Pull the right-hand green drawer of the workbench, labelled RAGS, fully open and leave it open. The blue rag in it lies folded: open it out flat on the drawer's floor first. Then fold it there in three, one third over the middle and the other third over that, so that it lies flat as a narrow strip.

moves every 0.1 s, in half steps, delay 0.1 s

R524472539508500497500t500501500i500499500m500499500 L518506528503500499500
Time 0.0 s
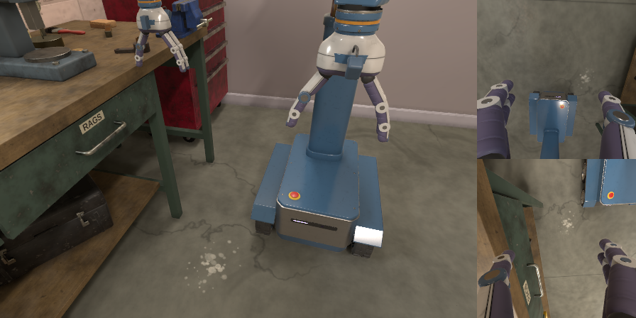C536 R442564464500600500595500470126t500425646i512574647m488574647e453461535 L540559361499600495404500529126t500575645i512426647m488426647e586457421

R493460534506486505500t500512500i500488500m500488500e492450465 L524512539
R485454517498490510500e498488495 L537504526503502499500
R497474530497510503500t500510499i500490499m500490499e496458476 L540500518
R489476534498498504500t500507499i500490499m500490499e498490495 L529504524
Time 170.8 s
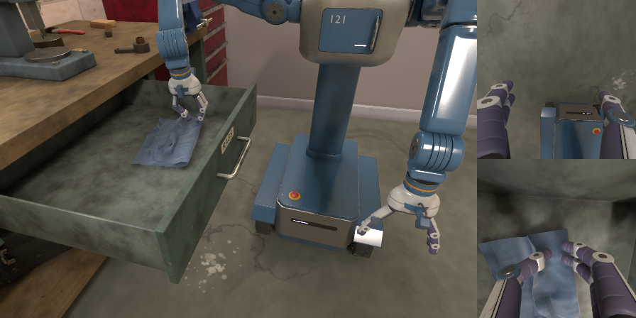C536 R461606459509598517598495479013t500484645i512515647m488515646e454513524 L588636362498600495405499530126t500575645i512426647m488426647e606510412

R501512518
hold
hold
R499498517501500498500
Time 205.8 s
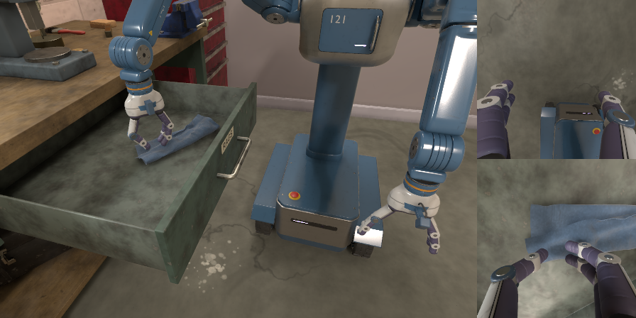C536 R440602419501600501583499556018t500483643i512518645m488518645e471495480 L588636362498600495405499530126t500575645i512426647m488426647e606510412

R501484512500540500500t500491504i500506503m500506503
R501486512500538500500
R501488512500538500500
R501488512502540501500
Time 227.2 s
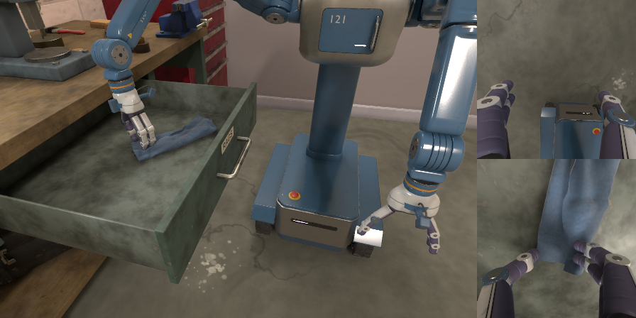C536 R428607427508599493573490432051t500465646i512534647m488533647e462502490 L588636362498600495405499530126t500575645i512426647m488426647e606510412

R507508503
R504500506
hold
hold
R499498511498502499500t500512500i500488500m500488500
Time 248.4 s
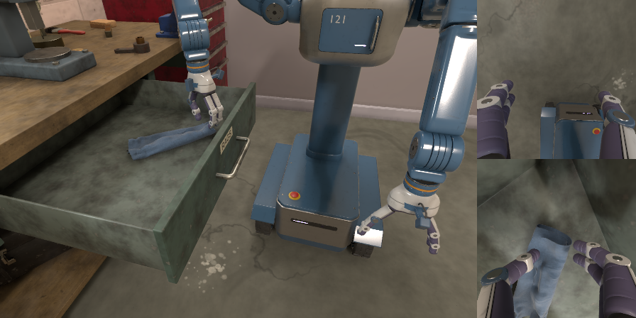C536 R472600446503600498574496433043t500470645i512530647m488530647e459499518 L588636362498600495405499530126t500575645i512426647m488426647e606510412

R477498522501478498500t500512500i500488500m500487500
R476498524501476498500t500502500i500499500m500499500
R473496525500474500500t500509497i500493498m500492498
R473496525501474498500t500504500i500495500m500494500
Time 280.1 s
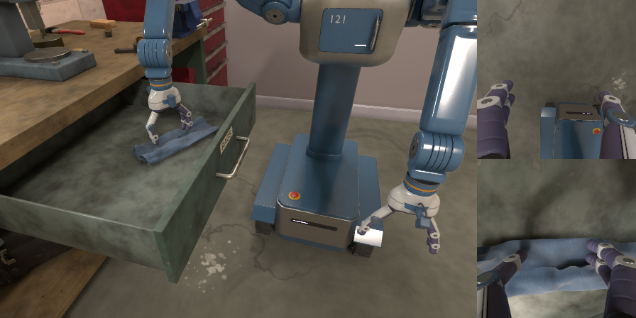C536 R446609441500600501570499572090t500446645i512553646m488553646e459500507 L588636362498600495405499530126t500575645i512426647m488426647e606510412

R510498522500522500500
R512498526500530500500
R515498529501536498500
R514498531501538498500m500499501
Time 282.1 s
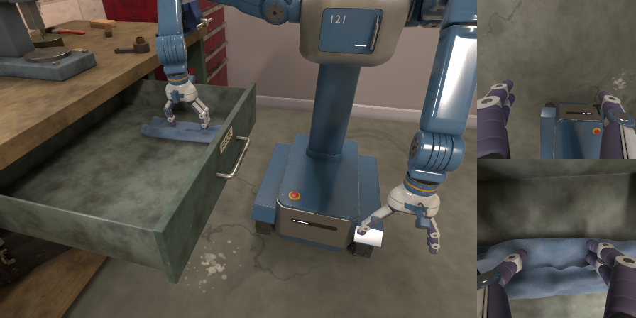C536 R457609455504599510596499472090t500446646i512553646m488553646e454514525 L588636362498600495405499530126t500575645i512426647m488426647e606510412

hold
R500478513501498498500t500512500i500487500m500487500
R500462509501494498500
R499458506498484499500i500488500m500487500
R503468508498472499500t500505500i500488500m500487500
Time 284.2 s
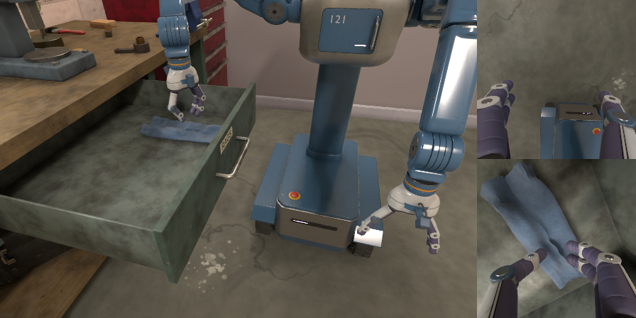C536 R460598449501600506568495573029t500476645i512523646m488523646e457503522 L588636362498600495405499530126t500575645i512426647m488426647e606510412

R504492511499462497500
R502492510499464497500
R502492510499468497500
R501492512499470497500
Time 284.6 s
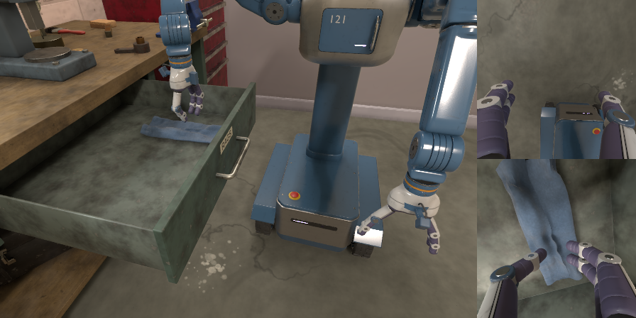C536 R460597448501600505546496589029t500476645i512523646m488523646e458501521 L588636362498600495405499530126t500575645i512426647m488426647e606510412

R501494512499474497500
R501494512498478499500
R501496512498486499500
hold
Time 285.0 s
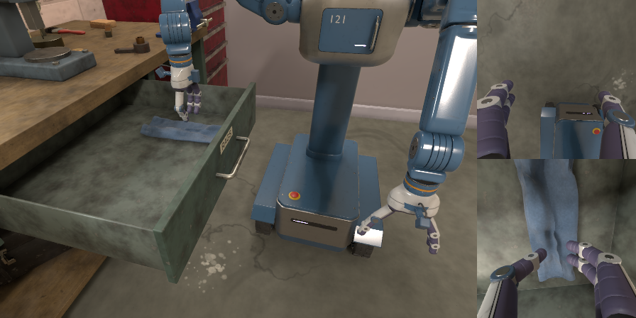C536 R461596447500600504529496596029t500476646i512523646m488523646e458501521 L588636362498600495405499530126t500575645i512426647m488426647e606510412

hold
hold
R501510516t500505500i500495500m500496500
R503522517503500499500
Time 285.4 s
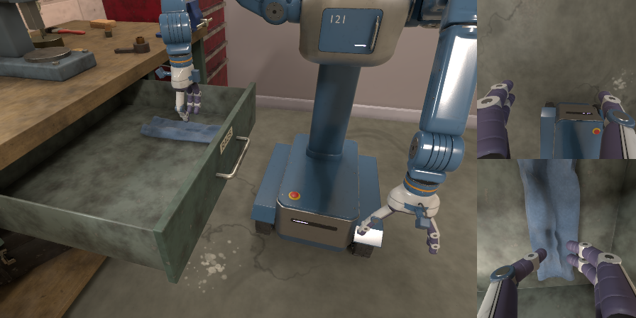C536 R461596447501600503528497596029t500477646i512522646m488523646e458501521 L588636362498600495405499530126t500575645i512426647m488426647e606510412

R502530519t500505500i500495500m500495500
R501528516503500499500t500504500i500496500m500496500
R501526516t500501500i500499500m500499500
R501526516t500507498i500495499m500496499
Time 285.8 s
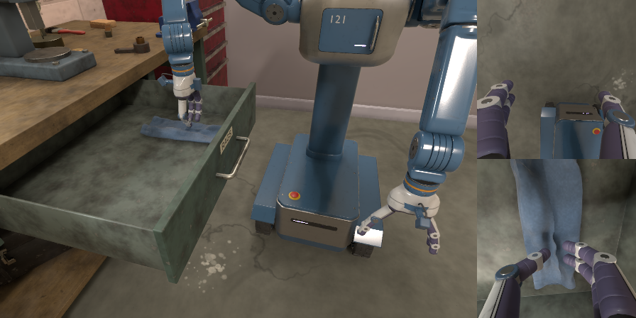C536 R461603448501600505528495596017t500483645i512517647m488517646e458501518 L588636362498600495405499530126t500575645i512426647m488426647e606510412

R500526513t500501500i500498500m500498500
R500522513t500505498i500496499m500496499
R500512513t500498501i500501501m500499501
R500502513
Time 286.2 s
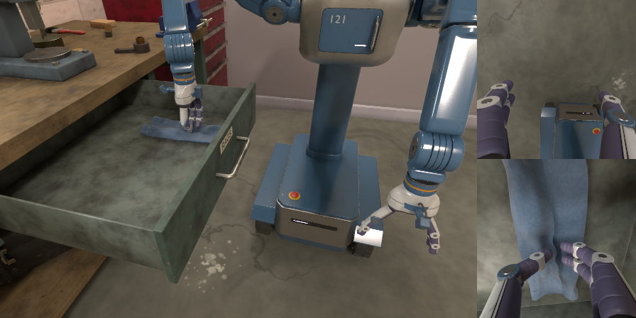C536 R461608448501600505528495596010t500487644i512514646m488515646e458501514 L588636362498600495405499530126t500575645i512426647m488426647e606510412

hold
hold
R499496511t500505500i500494500m500494500
R500496509
R498496508t500505500i500494500m500494500
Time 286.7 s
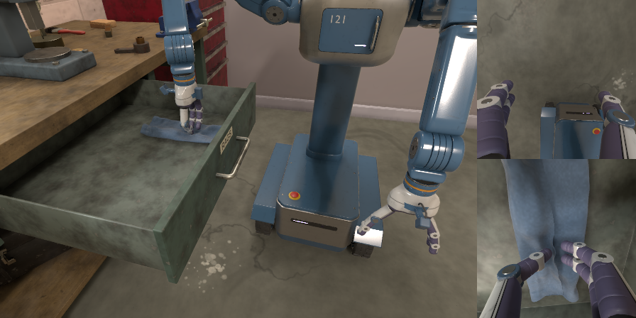C536 R461608448501600505528495596011t500485645i512514647m488514647e458501513 L588636362498600495405499530126t500575645i512426647m488426647e606510412

R498496508t500505500i500494499m500494499
R498498508t500505500i500494499m500494499
Rt500505500i500494500m500494500
R499496511t500505500i500495500m500495500
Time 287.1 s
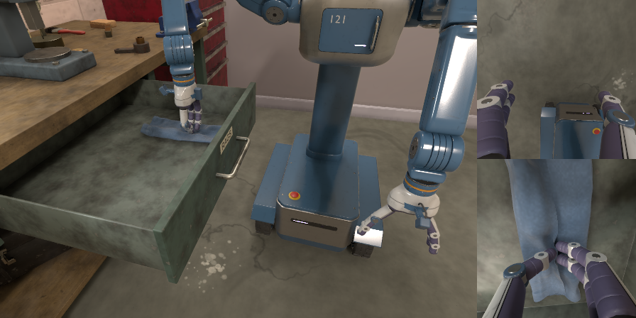C536 R461608447501600505528495596000t500492646i512506647m488506647e459499511 L588636362498600495405499530126t500575645i512426647m488426647e606510412

Rt500506500i500495500m500494500
Rt500505498i500497499m500496498
Rt500509496i500493497m500491496
Rt500513493i500490495m500488494
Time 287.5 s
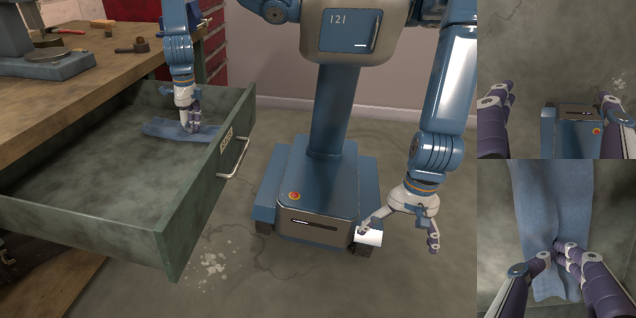C536 R461608447501600505528495596000t500493647i512504648m488506648e459499511 L588636362498600495405499530126t500575645i512426647m488426647e606510412

Rt500514494i500489496
Rm500488495
Rt500513494i500490496
Ri500490495
R500490513
R500478513503500499500
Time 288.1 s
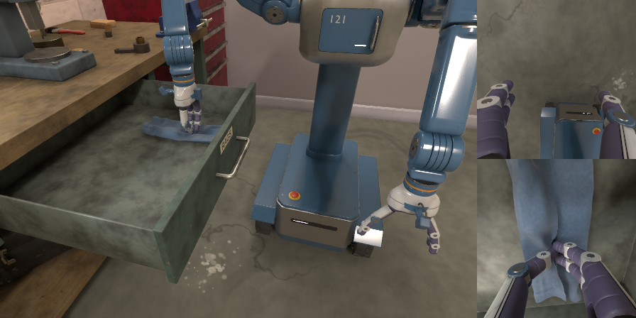C536 R461608447501600505528495596000t500494647i512503648m488505648e459499511 L588636362498600495405499530126t500575645i512426647m488426647e606510412

R500470515
R501466516503500499500
R503468521508502497500
R505474528513502495500
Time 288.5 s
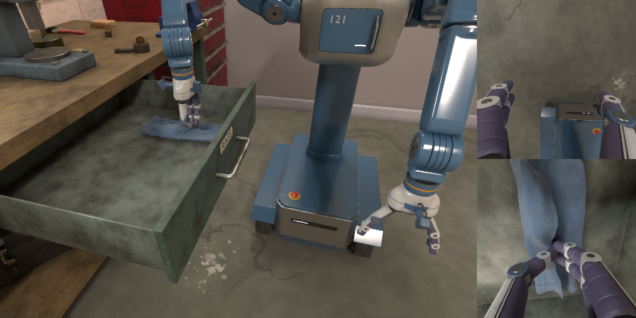C536 R461602448502600507528492596000t500494647i512503648m488505648e460498514 L588636362498600495405499530126t500575645i512426647m488426647e606510412

R505482533518500495500
R507488536520500494500
R507492536520500494500
R507492536519500493500
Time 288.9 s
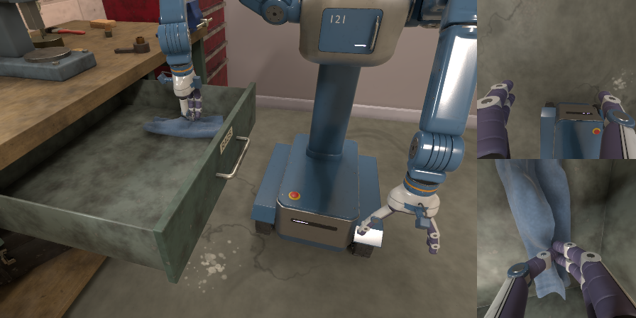C536 R463600452505598519528481594000t500494647i512503648m488505648e461495511 L588636362498600495405499530126t500575645i512426647m488426647e606510412

R505494528515500496500
R502496521
hold
R499496511
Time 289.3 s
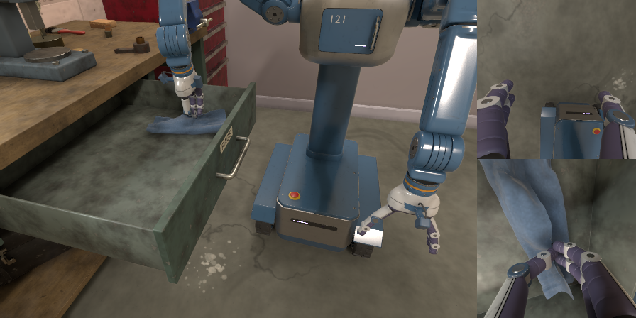C536 R464599455507596526527473592000t500494647i512503648m488505648e462494508 L588636362498600495405499530126t500575645i512426647m488426647e606510412

hold
hold
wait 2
R503498523508500497500
R506500536515500496500
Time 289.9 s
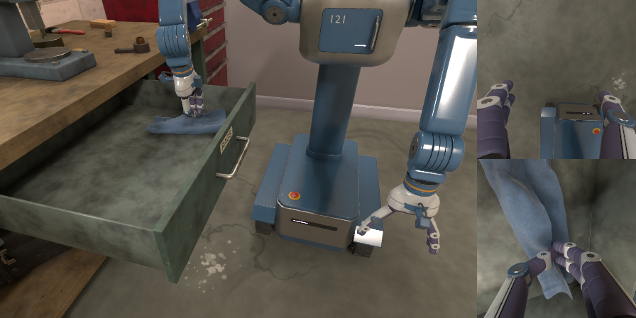C536 R464599456507596527527472592000t500494647i512503648m488505648e462493508 L588636362498600495405499530126t500575645i512426647m488426647e606510412

R507500543519502493500
R508500545520502494500
R508500545520500494500
R506502540518500495500
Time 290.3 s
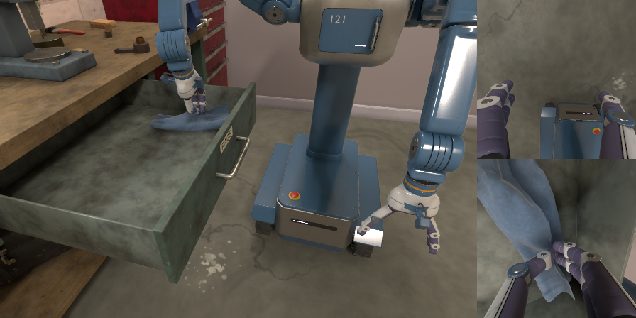C536 R465600463511591539526459588000t500494647i512502648m488505648e462494506 L588636362498600495405499530126t500575645i512426647m488426647e606510412

R506502536515500496500
R505504533515500496500
R506504531512500497500
R505506527510500498500
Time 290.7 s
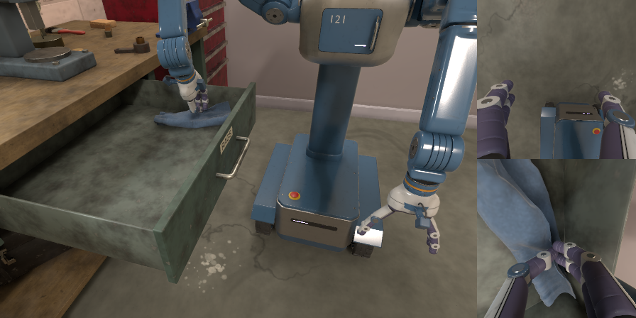C536 R467602469514586549524449582000t500494647i512502648m488505648e462496503 L588636362498600495405499530126t500575645i512426647m488426647e606510412

R504508524508500497500
R502510521507502499500
R501510518504502500500
R502512514
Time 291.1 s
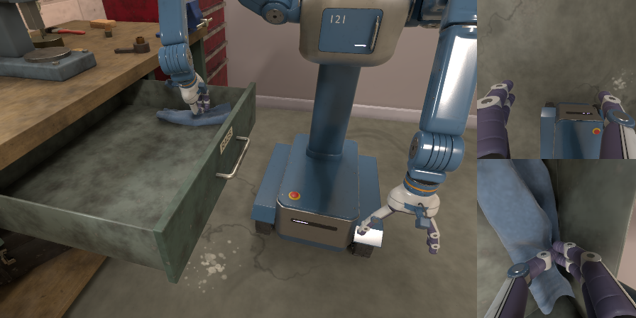C536 R467604471515583553524445580000t500494647i512502648m488505648e462497501 L588636362498600495405499530126t500575645i512426647m488426647e606510412

R501512512
R499510511
R499506511
hold
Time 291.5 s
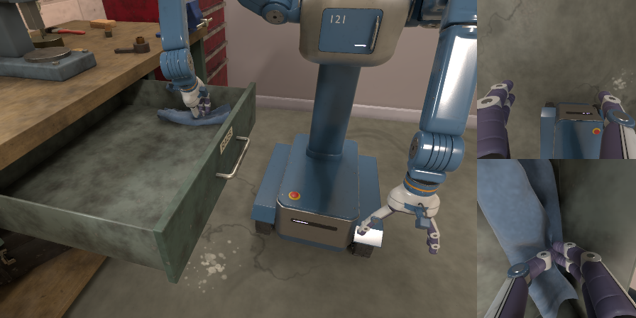C536 R468607472515583553524445580000t500494647i512502648m488505648e461498500 L588636362498600495405499530126t500575645i512426647m488426647e606510412

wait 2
Rt500511494i500493496m500491495
Rt500502497i500502498m500500498
Rt500491499i500512499m500510499
Rt500487499i500515500m500513499
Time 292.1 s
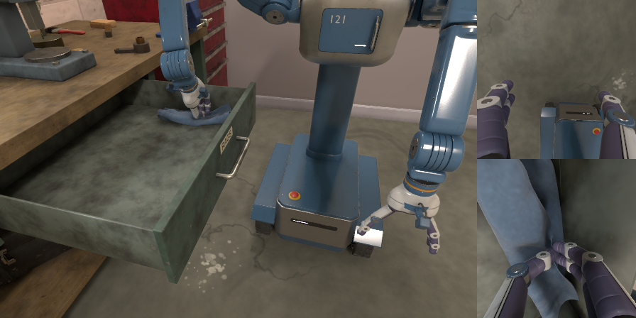C536 R468607472515583553524445580000t500492645i512506646m488507647e461498500 L588636362498600495405499530126t500575645i512426647m488426647e606510412

Rt500488500i500514500m500512500
Ri500507500m500507500
hold
Ri500502501
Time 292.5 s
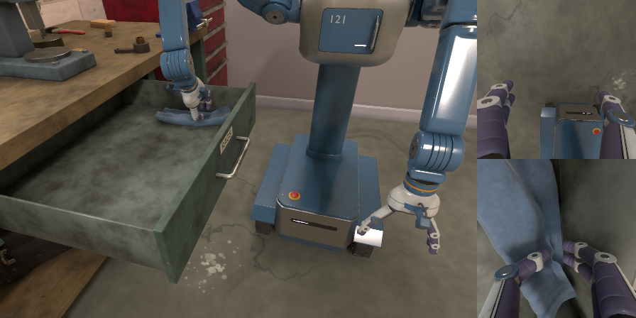C536 R468607472515583553524445580017t500482645i512517646m488517646e461498500 L588636362498600495405499530126t500575645i512426647m488426647e606510412

R498494508t500497501i500502501
R499492506m500502501
R498488504t500497501i500502501
R497484501t500498501i500501500
R498480499t500500501
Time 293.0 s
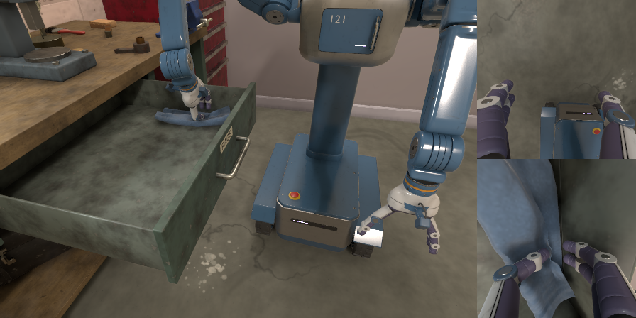C536 R468606472515583553524445580021t500480645i512518647m488518647e462498499 L588636362498600495405499530126t500575645i512426647m488426647e606510412

R498476499t500501500m500499500
R494468495496500500500
R489458491490500502500i500499500
R485450489482500505500
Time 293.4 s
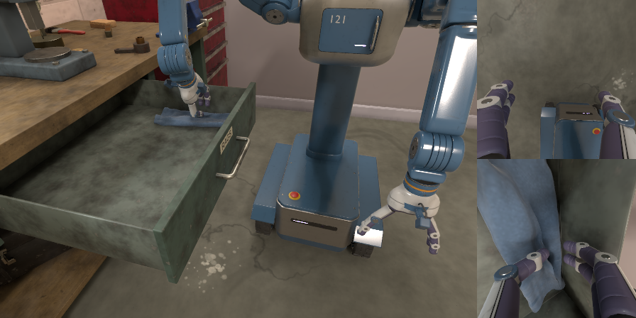C536 R467601469515585551523447581021t500480646i512519647m488518647e463495502 L588636362498600496405499530126t500575645i512426647m488426647e606510412

R483446485477500507500
R483448485477500507500
R483454488480502506500
R489468495485502504500
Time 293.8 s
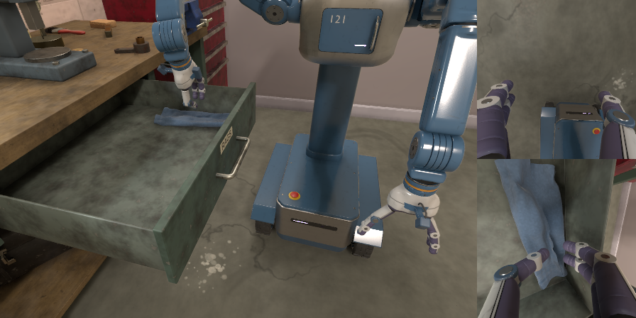C536 R464592464511591539525460588020t500480646i512518647m488518647e461495513 L588636362498600495405499530126t500575645i512426647m488426647e606510412

R496484505
R499494511
hold
hold
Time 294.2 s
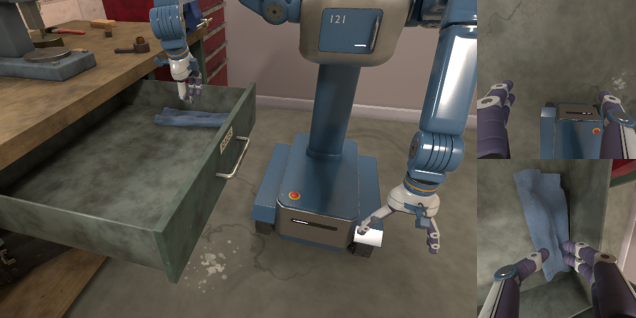C536 R462588462509594532527466590020t500480646i512518647m488518647e460496519 L588636362498600495405499530126t500575645i512426647m488426647e606510412

R494518513503500499500
R489542515503500497500
R488558517505500498500
R489562515505500498500
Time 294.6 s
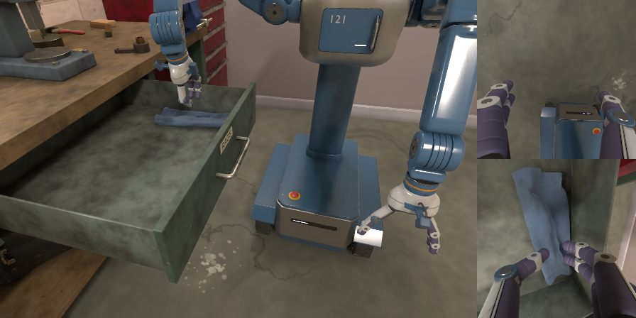C536 R461594462510593534526464590020t500480646i512518647m488518647e460498514 L588636362498600495405499530126t500575645i512426647m488426647e606510412

R492550512
R495540511
R499530511
R499524511
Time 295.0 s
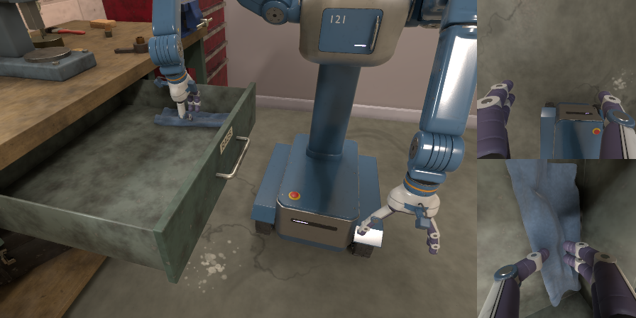C536 R459605463511593536526462589020t500480646i512518647m488518647e459499507 L588636362498600495405499530126t500575645i512426647m488426647e606510412

R500512509500500500500
hold
R501500512
hold
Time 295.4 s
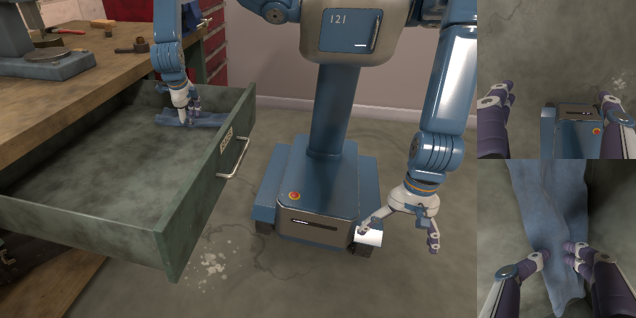C536 R459608462510593536525462589018t500483645i512518647m488518647e460499505 L588636362498600495405499530126t500575645i512426647m488426647e606510412

R500498509t500497501
R494498495
R488498479498500499500t500496502
R484498468t500495502
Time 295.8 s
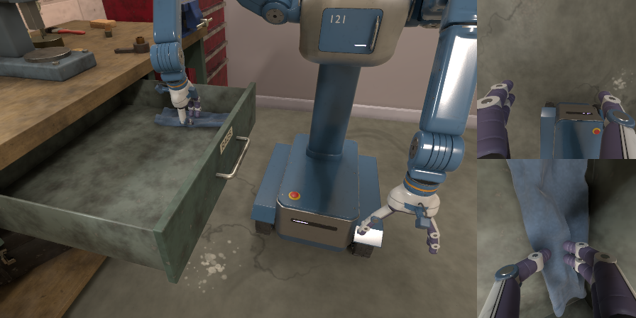C536 R459608462511593536526463589017t500484644i512518647m488518647e460499504 L588636362498600495405499530126t500575645i512426647m488426647e606510412

R483498466497500501500t500494502
R482500467
R481500465497500501500t500493502
R483500466
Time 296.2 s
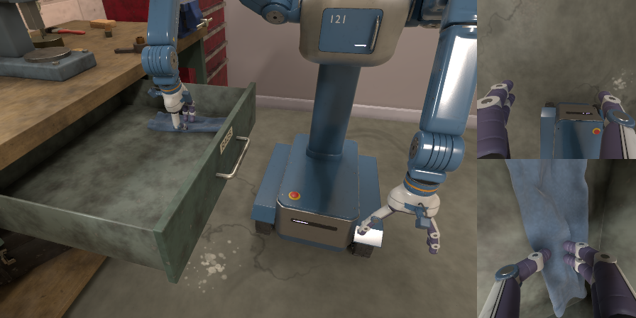C536 R455608454510593535525464590017t500483645i512518647m488518647e465496493 L588636362498600495405499530126t500575645i512426647m488426647e606510412

R483500466497502501500t500492502
R484500468497502501500
R485500471
R490500484498500499500t500492503
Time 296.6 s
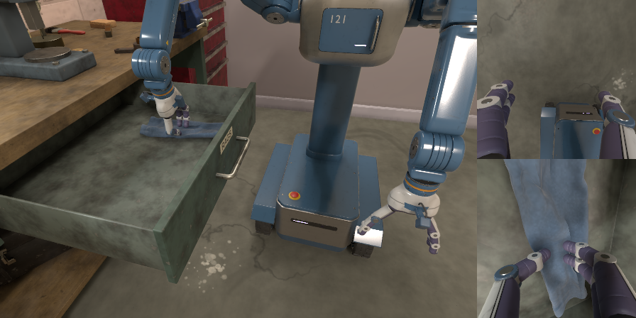C536 R452608446510594534526465590018t500482645i512518647m488518647e468496484 L588636362498600495405499530126t500575645i512426647m488426647e606510412

hold
Rt500492503
hold
R500500504t500486502i500506500m500505500
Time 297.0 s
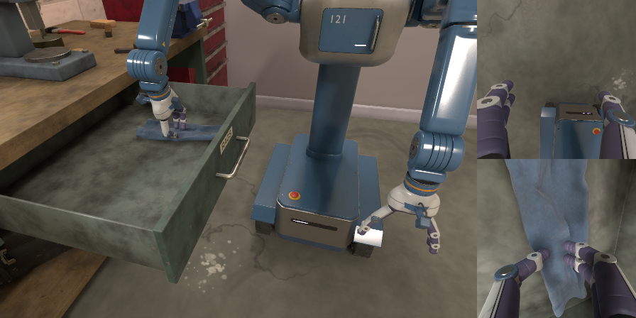C536 R451608443510594533525466591019t500482645i512518647m488518647e469496482 L588636362498600495405499530126t500575645i512426647m488426647e606510412

R499484506t500484502m500506500
R500468509499500502500t500484501
R504456515492502503500t500489500
R509450524482502505500t500503499
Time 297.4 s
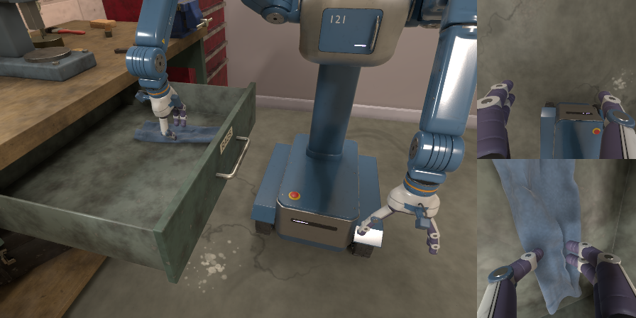C536 R451604443509594532525467591039t500467647i512523647m488523647e469493487 L588636362498600496405499530126t500575645i512426647m488426647e606510412

R514454533475502506500t500508499
R515466535472500507500t500508499
R514476531475500506500
R512482527482500505500t500503500
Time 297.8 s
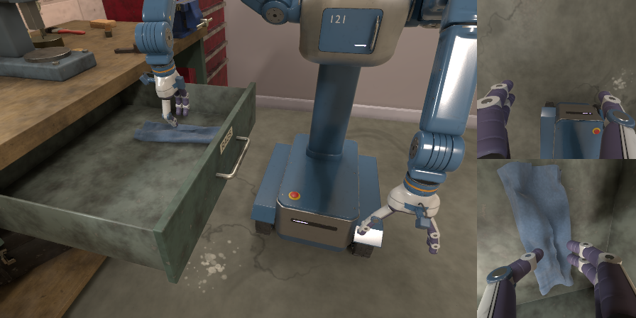C536 R453597446505599516527483595034t500472646i512524647m488524647e463493506 L588636362498600496405499530126t500575645i512426647m488426647e606510412

R508488521490500502500
R503494517497500501500t500501500
hold
hold
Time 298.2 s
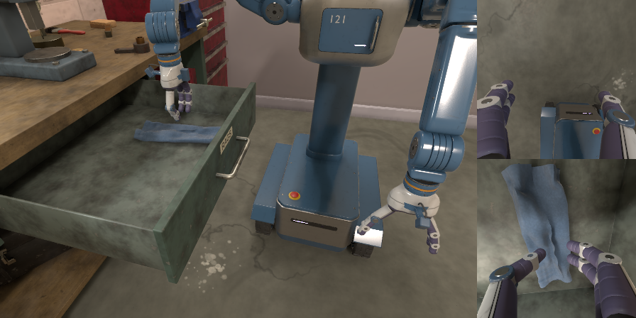C536 R454595448502600506527493596031t500475646i512524647m488524647e458500520 L588636362498600495405499530126t500575645i512426647m488426647e606510412

R500516504496492500500t500501500i500499500m500499500
R498536499493484501500
R498546499495484502500
R497542503496490500500
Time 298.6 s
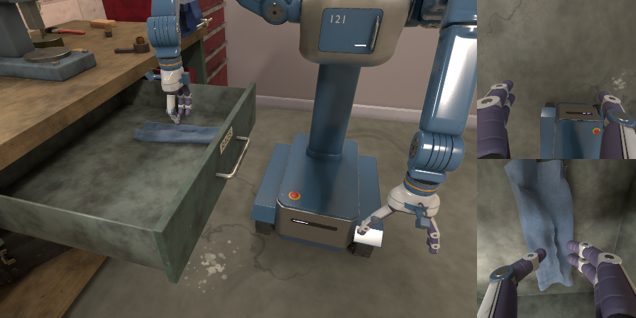C536 R454599446501600504522495597030t500476646i512523647m488523647e458500518 L588636362498600495405499530126t500575645i512426647m488426647e606510412

R498534508
R501526512
R501514512500500500500
R501502512
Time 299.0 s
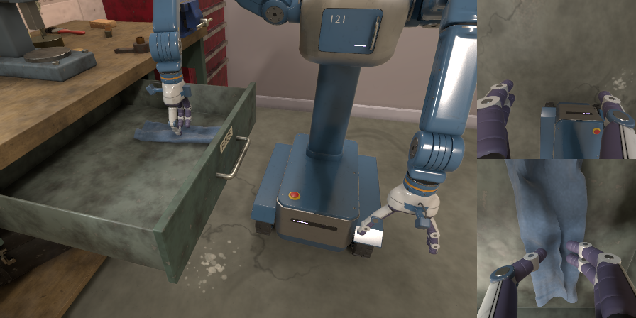C536 R454607445501600503517497598029t500476646i512523647m488523647e458501513 L588636362498600495405499530126t500575645i512426647m488426647e606510412

hold
hold
Rt500505500i500495500m500494500
R500496513500500500500
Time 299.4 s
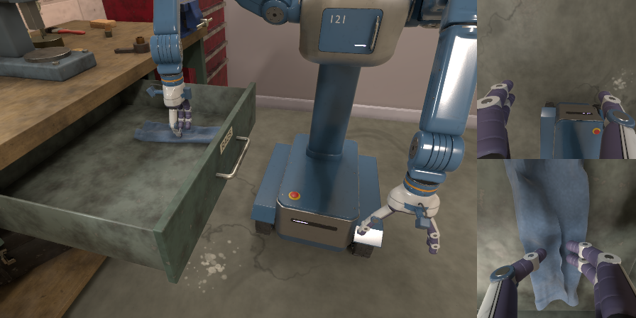C536 R454608445501600502517497598029t500476646i512523647m488523647e458501512 L588636362498600495405499530126t500575645i512426647m488426647e606510412

Rt500505500i500495500m500494500
Rt500505500i500495500m500494500
Rt500505500i500495500m500494500
Rt500505500i500495500m500494500
